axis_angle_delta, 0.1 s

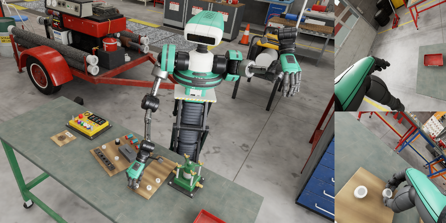R 605 -309 24, 0 -1 -100, 86 -51 0, 19, tips 15 30 124, 23 64 125, 6 64 125, -10 40 61, -21 40 56. L 537 288 643, 0 0 -100, -99 -12 0, 96, tips 15 12 123, 21 -106 124, 4 -106 125, -13 -107 122, -28 -104 102. Base. Camera 1498 -176 1103, -83 0 -55, -5 100 7

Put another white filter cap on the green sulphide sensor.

right position: -0.6 -0.5 0.9; rotation: -0.20 0.87 -0.45 0.1; gripper: 0.4; thumb: 0.1 1.1 -0.3; index: 0.0 -0.6 -0.2; middle: 0.0 -0.4 -0.2; ring: 0.0 0.0 -0.2; little: 0.0 0.0 -0.2
left position: 0.0 0.0 0.0
base: 0.0 0.0 0.0
